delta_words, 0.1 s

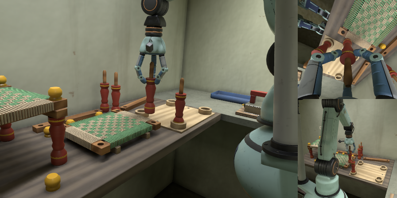R 15 135 795, 0 100 0, -79 0 62, 35, tips 0 -24 146, 22 13 146, -23 13 146. Base. Camera 322, 1 25 97, 100 -5 0

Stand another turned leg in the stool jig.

R right 30 down 2 away 44 tipaway 0 close 14t500507497i489494496m510494496 B500500500
